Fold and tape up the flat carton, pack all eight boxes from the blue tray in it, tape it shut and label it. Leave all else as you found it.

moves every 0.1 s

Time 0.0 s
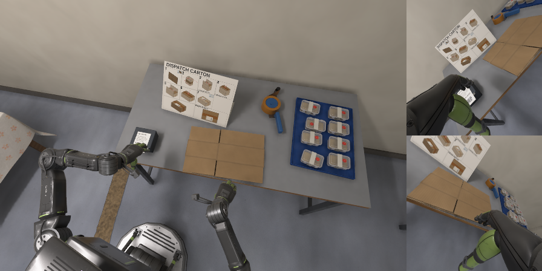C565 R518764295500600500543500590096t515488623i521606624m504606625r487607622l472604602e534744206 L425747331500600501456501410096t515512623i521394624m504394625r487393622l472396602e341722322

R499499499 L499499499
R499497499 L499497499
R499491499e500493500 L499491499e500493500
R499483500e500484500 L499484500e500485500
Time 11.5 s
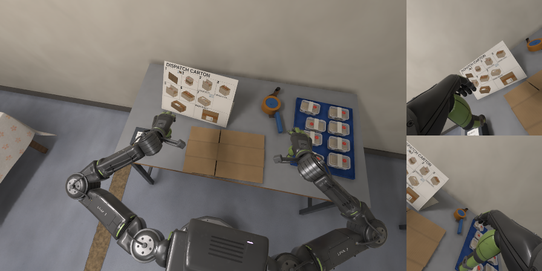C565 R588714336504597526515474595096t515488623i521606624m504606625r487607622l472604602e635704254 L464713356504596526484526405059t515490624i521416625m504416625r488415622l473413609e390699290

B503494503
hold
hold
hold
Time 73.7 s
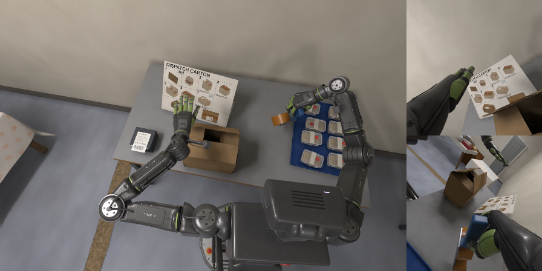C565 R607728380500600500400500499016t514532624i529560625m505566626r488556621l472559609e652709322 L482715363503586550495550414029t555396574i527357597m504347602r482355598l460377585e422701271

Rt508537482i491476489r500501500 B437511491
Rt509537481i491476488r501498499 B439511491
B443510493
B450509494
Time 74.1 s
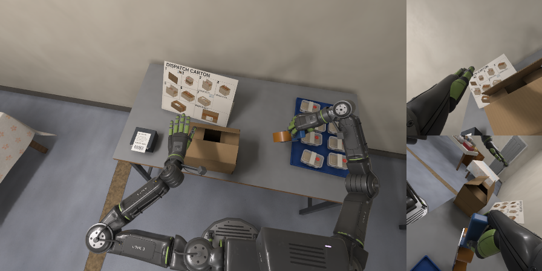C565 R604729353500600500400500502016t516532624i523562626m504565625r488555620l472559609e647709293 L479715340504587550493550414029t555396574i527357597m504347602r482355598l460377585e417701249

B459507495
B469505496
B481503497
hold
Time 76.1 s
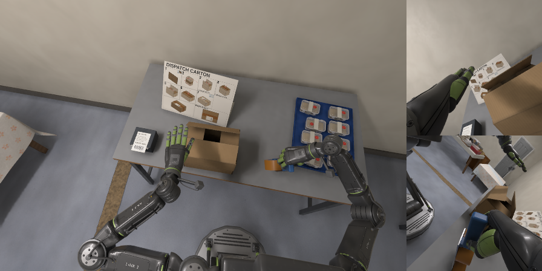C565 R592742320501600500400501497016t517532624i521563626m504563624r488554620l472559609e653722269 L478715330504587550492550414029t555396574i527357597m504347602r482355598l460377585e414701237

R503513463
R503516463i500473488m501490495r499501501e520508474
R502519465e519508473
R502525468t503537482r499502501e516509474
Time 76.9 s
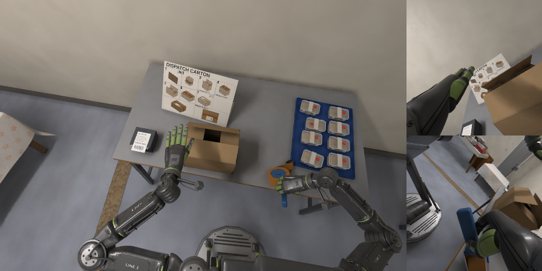C565 R593764297501600502400501497017t518533624i520564626m505564624r488555619l472559609e666730247 L477715329504587550492550414029t555396574i527357597m504347602r482355598l460377585e414701237

R502533493498500501500t502535483m500488495r501499501
R502530495t501536483r500501502
R503530498m500490495r500504503
R503530499t497537482m500492496r499508506
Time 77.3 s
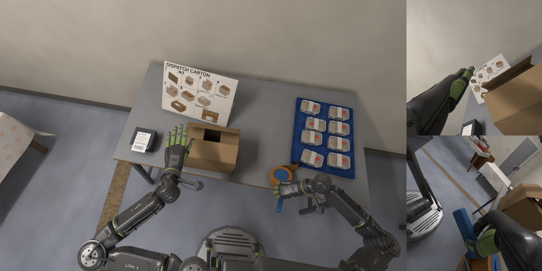C565 R593777295501600502400501496015t522532624i519564626m505560623r489550614l472559609e666735243 L477715329504587550492550414029t555396574i527357597m504347602r482355598l460377585e414701237

R502528500t496538481r499511507
R502527500t495538481m500494497r499514509
R502526500t496529488i501477491m500496498r499510507
R502518501t498511497i501492498m500499500r500503503
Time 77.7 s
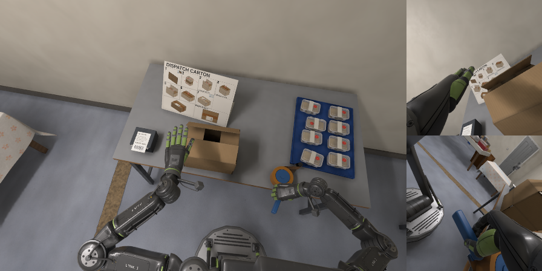C565 R593786295500600503400500497015t523531624i518563626m505558621r489546609l472559609e665738241 L477715329504586550492550414029t555396574i527357597m504347602r482355598l460377585e414701237

Rt500499500i501501500m500502501r500503503l500501500
R503507501t499498500i501504500m500505501r499505504l500504500
Rt499496500i500506500m500506501r499507504l500506500
Rt495484499i500516499m500518502r499525509l499515501
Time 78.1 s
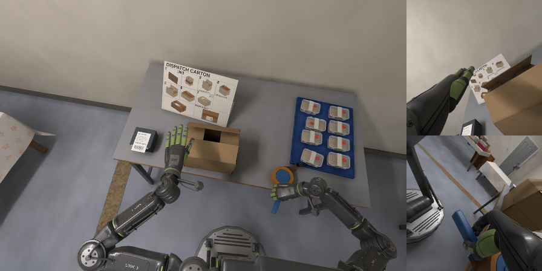C565 R593787295500600502400500497025t523527625i519569626m505564623r489546607l472564609e665739241 L477715329504587550492550414029t555396574i527357597m504347602r482355598l460377585e414701237

Rt492482499i501513499m499513502r498533512
Rt494489499i501508499m499510501r499540514l500513500
Rt496498500i502501500m499503501r499519506l501508500
Rm500502501r500503502
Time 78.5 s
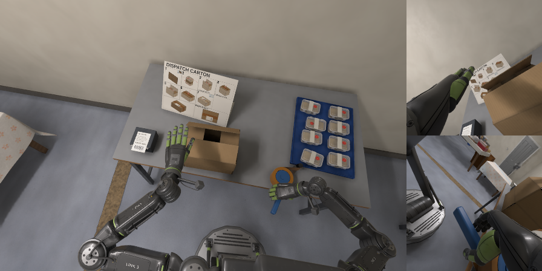C565 R593788295500600500400500497050t516513624i520579625m504577625r487584622l472580610e665739241 L478716330504587550492550414029t555396574i527357597m504347602r482355598l460377585e414701237

R500495499t499502500i501499500r500495500l501502500
R500477499m500501500
R500458500t500501500
R500449499
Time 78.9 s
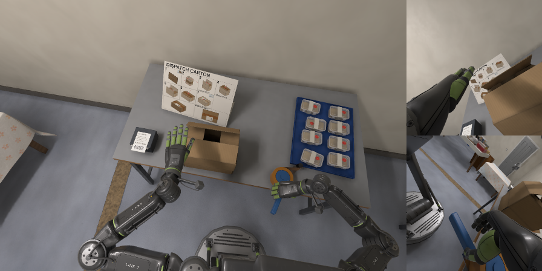C565 R593776295500600500400500497048t515515624i521578625m504578625r487579621l473581609e666736242 L478715330504587550492550414029t555396574i527357597m504347602r482355598l460377585e414701237

R500452499
R501469499
R501489499
hold
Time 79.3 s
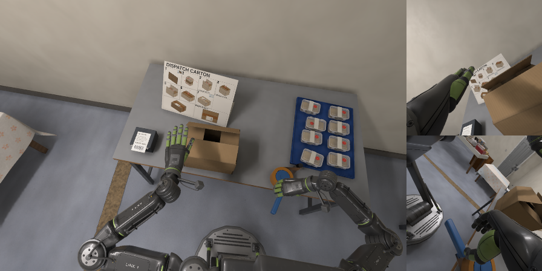C565 R593766295500600500400500497048t515515624i521578625m504578625r487579621l473581609e667732245 L478715330504587550492550414029t555396574i527357597m504347602r482355598l460377585e414701237

hold
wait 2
Rt515508501i501511500m500504501
Rt540527494i502528497m500520502r499512501l499504499
Rt552549478i504550483m500544497r498527499l494516495
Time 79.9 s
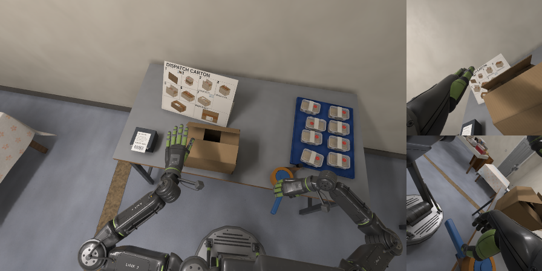C565 R593766295500600500400500497050t533523625i522591625m504585627r487582622l472581609e667732245 L478715330504587550492550414029t555396574i527357597m504347602r482355598l460377585e414701237

Rt537564461i504548477m500561482r497547489l491527489
Rt500565454m500547481r496551477l490531483
R500499499t485544468m500524485r498530483l494522485
Rt490518487i501506493m500511490r499515488l497512490
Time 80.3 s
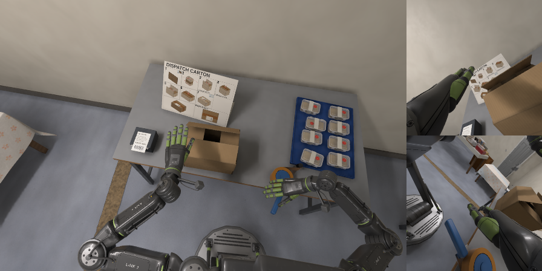C565 R593766295500600500400500497029t563599577i526638603m504646609r483638604l462615593e667732245 L478715330504587550492550414029t555396574i527357597m504347602r482355598l460377585e414701237

Rt497503498i500496502m500502497l499506494
Rt502498502i499474511m501483509r500493505l500500499
Rt504495503i498453509m501455514r502468514l502484509
Rt504495504i498455501m501446504r503448508l505464510
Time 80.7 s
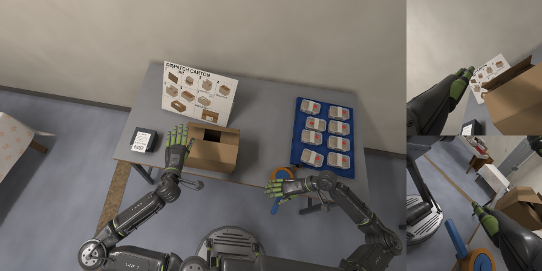C565 R593766295500600500400500497005t561600576i525612612m505628617r484629609l462615592e667732245 L478715330504587550492550414029t555396574i527357597m504347602r482355598l460377585e414701237

Rt503496502i499468493m500457495r503452497l506456501
Rt502498501r502472493l504470495
Rm500491496l502487495
Rt501499501r500495498l501495497
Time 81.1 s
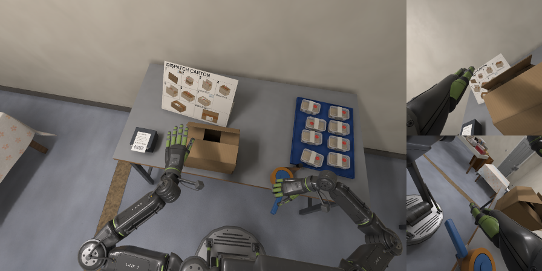C565 R593766295500600500400500497000t564596579i524580605m505585612r487581607l468572593e667732245 L478715330504587550492550414029t555396574i527357597m504347602r482355598l460377585e414701237

R499499498498501498500m500499499
R494498495491505488500r500498499e491495521
R489496493485510478500
R486495493482513473500
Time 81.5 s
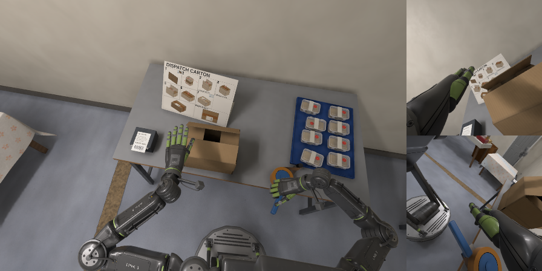C565 R592765293516598487401517503000t565596580i524580605m505584611r487578606l469569591e662730254 L478715329504587550492550414029t555396574i527357597m504347602r482355598l460377585e414701237

R486496492481513471500
R486497490481513471500e463487544
R486498489481513472500e465477540
R487502490481513472500e466473535
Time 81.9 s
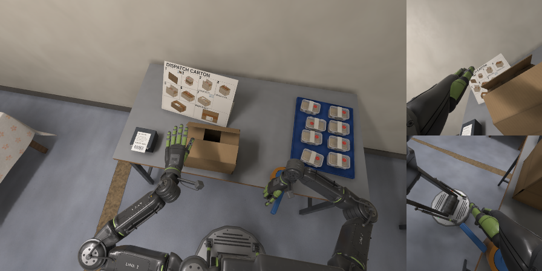C565 R587764288549574454420559510000t565596580i524580605m505584611r487578606l469569591e647725272 L477716330504587550492550414029t555396574i527357597m504347602r482355598l460377585e414701237

R489508491481513473500e463474531
R492515493482512475500e464480525
R495520495486510479500e467486519
R498530496492506488500e476498511
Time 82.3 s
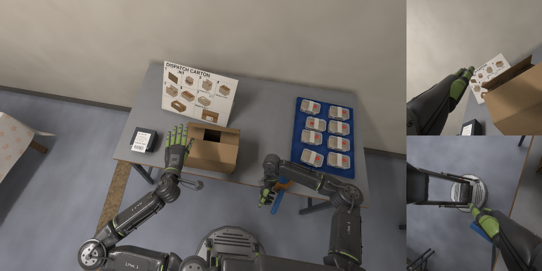C565 R583768285560537429449586502000t565596580i524580605m505584611r487578606l469569591e632716284 L477716330504587550492550414029t555396574i527357597m504347602r482355598l460377585e414701237

R500541498498502496500e486511503
R501553498e487525499
R501556498e487529497
R501536498
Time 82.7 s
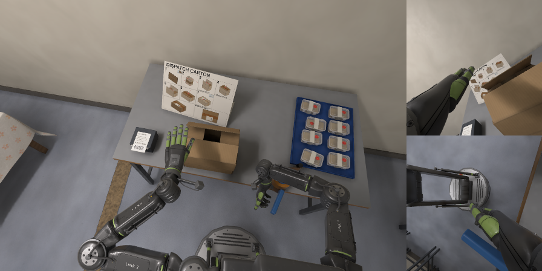C565 R583789284560533427453588500000t565596580i524580605m505584611r487578606l469569591e626724284 L478715329504587550492550414029t555396574i527357597m504347602r482355598l460377585e414701237

R501512499
hold
hold
R513500493
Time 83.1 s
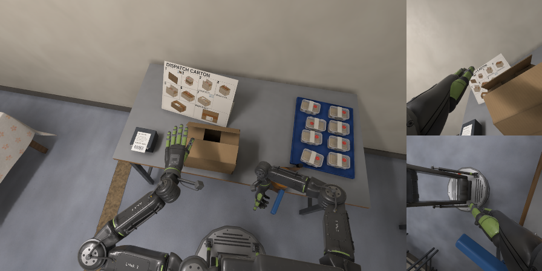C565 R583793284560534428452588501000t565596580i524580605m505584611r487578606l469569591e625726284 L477715330504587550492550414029t555396574i527357597m504347602r482355598l460377585e414701237

R525501486
R529501484
R525499487
R519496492
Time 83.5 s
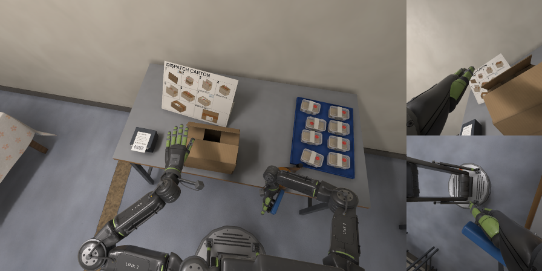C565 R593793279560534428452588501000t565596580i524580605m505584611r487578606l469569591e636725279 L478715330504587550492550414029t555396574i527357597m504347602r482355598l460377585e414701237

R514492498
R510490503
R507489505
R504493502
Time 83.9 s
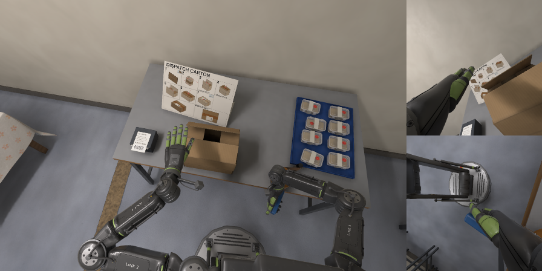C565 R598790279560534428452588501000t565596580i524580605m505584611r487578606l469569591e640723278 L477716330504587550492550414029t555396574i527357597m504347602r482355598l460377585e414701237

hold
hold
R501499499i499487493m500485492r501487492
hold
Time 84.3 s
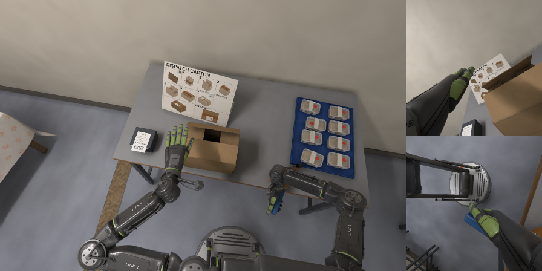C565 R598789279560534428452588501000t565596580i523573602m505575607r488571602l469569591e640722278 L477716330504587550492550414029t555396574i527357597m504347602r482355598l460377585e414701237

Ri500502501m500486492r500487492
Rm500489490r500489490
Rm500490490r500491490
Rm500492489r500492489
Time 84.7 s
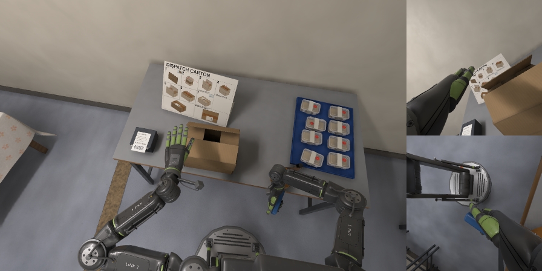C565 R598789279560533428452588501000t565596580i523579605m505561594r488557589l469569591e640722278 L477716330504587550492550414029t555396574i527357597m504347602r482355598l460377585e414701237

Rm500493489r500494489
Rm500493488r501494489
Ri500494495m500499499r500500499l501495496
R501499500500501500500t498501500i499493495m500499498r500499499
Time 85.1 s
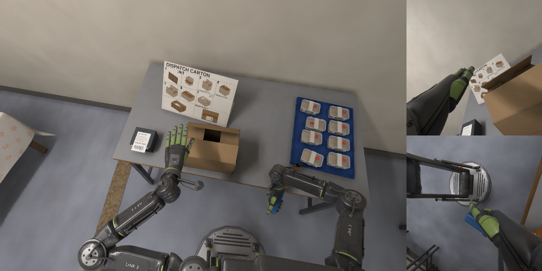C565 R598789279560534428452588501000t565596580i523576602m505555586r488552581l469566589e640722278 L477715330504587550492550414029t555396574i527357597m504347602r482355598l460377585e414701237

Ri499493496m500499498r500499498l500495496
R501499499t497501500i500494496r500499497l500496498
Rt497501500i500493496m500498496r500499497l500496497
Rt497501500i500494496m500498496r500499497l501496497
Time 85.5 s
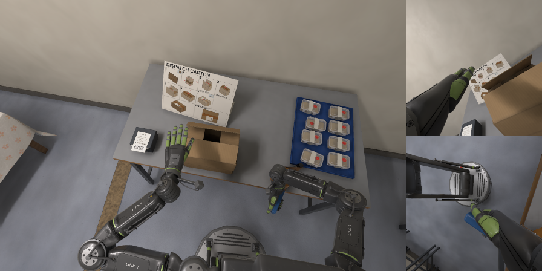C565 R598789279560533427452588501000t562597579i523568597m505553584r488550579l469561585e640722278 L477716330504587550492550414029t555396574i527357597m504347602r482355598l460377585e414701237

Rt497501499i500495496
Rt500499500i500496497m500498496r500499497
Rt504498501i500496497r500499497l500498499
Ri500496497m500498496
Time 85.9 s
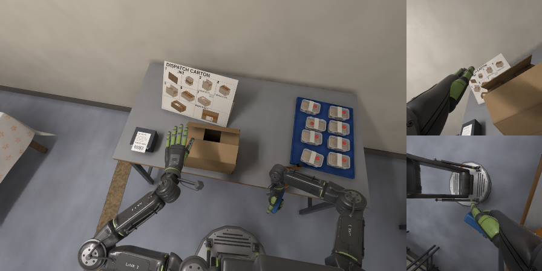C565 R598789279560533427452588501000t563597579i523564595m505551582r488549577l470558583e640722278 L477715330504587550492550414029t555396574i527357597m504347602r482355598l460377585e414701237

Ri500496497r500499497l500498499
Rm500499496l500498499
Ri500497497m500499496r500499497
Ri500497497l500499499
Ri500497497m500499496r500499497l500499499
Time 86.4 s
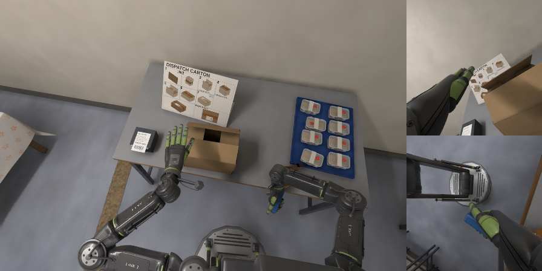C565 R598789279560534428452588501000t565596579i523560592m505550581r488547576l470556582e640722278 L477716330504587550492550414029t555396574i527357597m504347602r482355598l460377585e414701237

R497493501499504504500i499497497
R490482504497509512500i499497497m500499496r500499497l500499499e509494496
R485474507497514517500i500497497m500499496
R483471509497515519500i500497497r500499497l501499499
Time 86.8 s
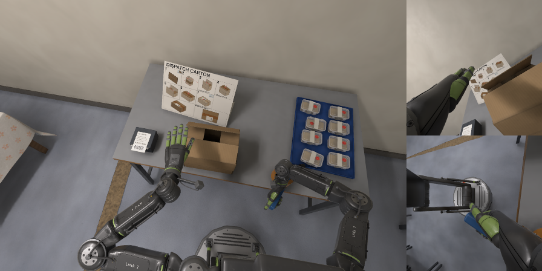C565 R593782282542540419438578505000t565596579i522558591m505549581r488547576l470555581e643721276 L478716330504587550492550414029t555396574i527357597m504347602r482355598l460377585e414701237

R484471509498516519500i500497497m500499496l501499499
R485472510499517519500i500497497r500499496
R487473512500517518500i500497496m500499496l500499499
R489474513501517517500l500499499
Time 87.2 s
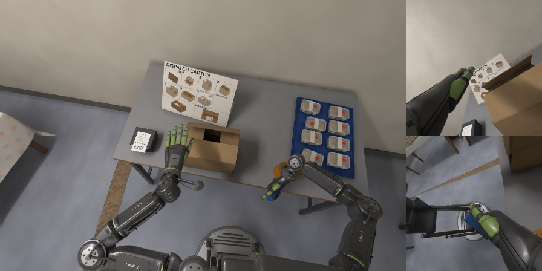C565 R585770287510545411422559521000t565596579i522555589m505548580r488546575l470554580e650721272 L478716330504587550492550414029t555396574i527357597m504347602r482355598l460377585e414701237

R491474514501517517500i500497496m500499496l500499499
R493474514501518517500l500499499
R496475514502518516500l500499499e517499484
R499476514502518516500i500497496m500499496l500499499
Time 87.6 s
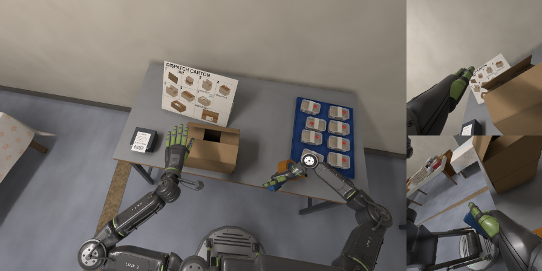C565 R581760293475545414418538543000t567595579i522554588m505548580r488546575l470553579e657721265 L478716330504587550492550414029t555396574i527357597m504347602r482355598l460377585e414701237

R502477514502519516500r500499496l500499499
R504477513502519516500m500499495l500499499
R507477512503518515500l500499499
R509477511504518515500l500499499
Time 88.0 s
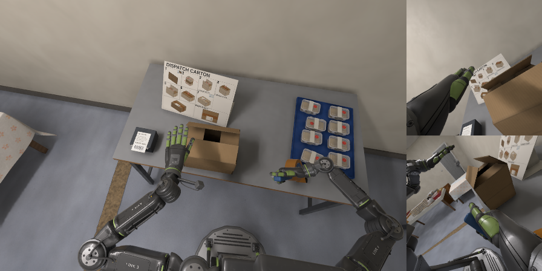C565 R581750300443537427427517566000t565596579i522553588m505547580r488545575l470552578e664723256 L478715330504587550492550414029t555396574i527357597m504347602r482355598l460377585e414701237

R511478509504519514500m500499495l500499499
R513479508504519514500l500499499
R515479507505519513500l500499499
R516479506505519512500l500499499e512508467
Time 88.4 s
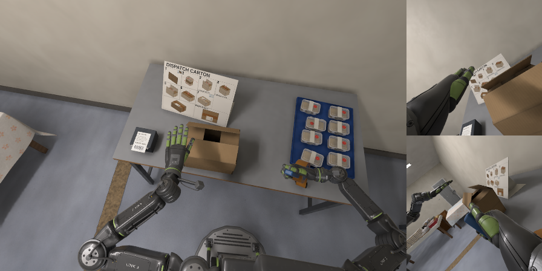C565 R586741305418524449447499585000t565596579i522553588m505547580r488545575l470551577e671724243 L478715330504587550492550414029t555396574i527357597m504347602r482355598l460377585e414701237

R515475504504517511500l500499499e508510471
R510471502503513508500l500499499e506506477
R505474501503508504500l501499499e503503487
R502486499l501499499e501500496
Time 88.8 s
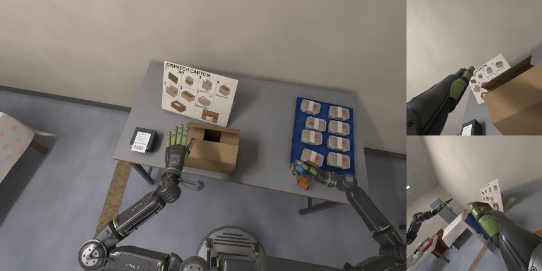C565 R590730307408516464463491592000t565596579i522553588m505547580r488545575l471550576e673728232 L478715329504587550492550414029t555396574i527357597m504347602r482355598l460377585e414701237

hold
Rl500499499
hold
Rl500499499
R500499498501500498500l500499498
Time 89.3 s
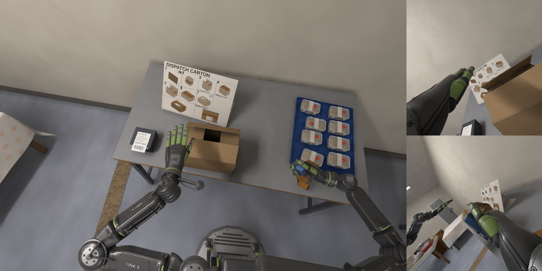C565 R590730306408515464462491592000t565596579i522553588m505547580r489545575l471549575e673728232 L478715330504587550492550414029t555396574i527357597m504347602r482355598l460377585e414701237

hold
hold
R499499499501500498500m500499495
hold
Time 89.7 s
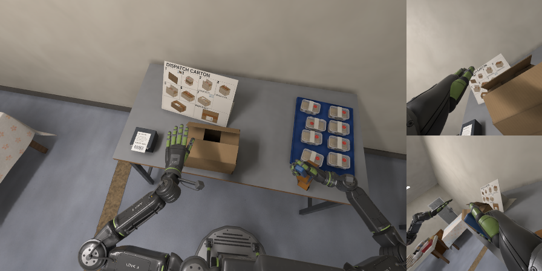C565 R590730306408516464462491592000t565596579i522553588m505547579r489545574l471549574e673728232 L478715330504587550492550414029t555396574i527357597m504347602r482355598l460377585e414701237

R500498498l500499498
R500498498501500498500
Re497508499
R500498499e493519498
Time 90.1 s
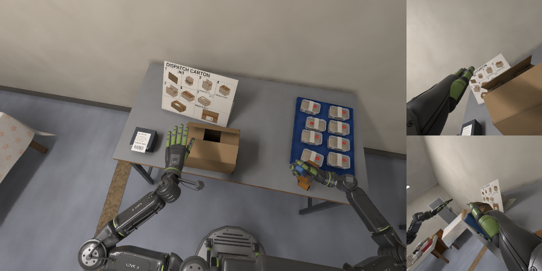C565 R590730306408516464462490592000t565596579i522553588m505547579r489544574l471548573e673729232 L478715330504587550492550414029t555396574i527357597m504347602r482355598l460377585e414701237

Re491523498
Re489523499
Re487525499
Re485526500
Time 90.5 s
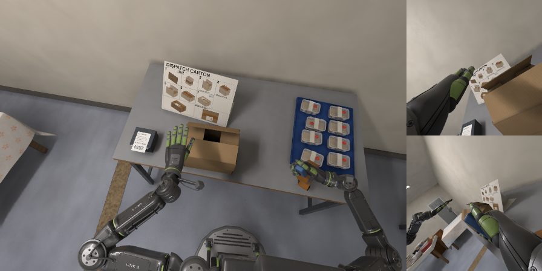C565 R590730306408516464463491592000t565596579i522553587m505547579r489544574l471548573e668740231 L478715330504587550492550414029t555396574i527357597m504347602r482355598l460377585e414701237

Re482527501
Re479527503
Re477527504
Re474527506
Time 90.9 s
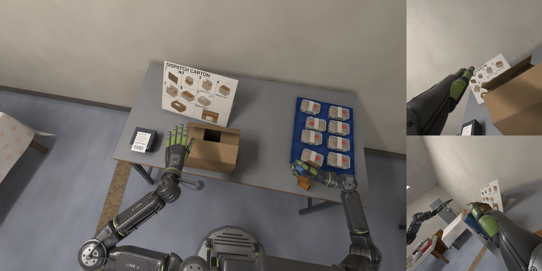C565 R590730306408516464463491592000t565596579i522553587m505547579r489544574l471548573e659753232 L478716330504587550492550414029t555396574i527357597m504347602r482355598l460377585e414701237

Re471526508
Re468524509
Re476516508
hold
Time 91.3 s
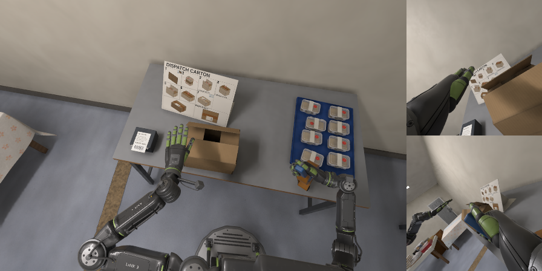C565 R590730306408516464463491592000t565596579i522553587m505547579r489544574l471548573e646763235 L478715330504587550492550414029t555396574i527357597m504347602r482355598l460377585e414701237

hold
R501498499
hold
R500496499
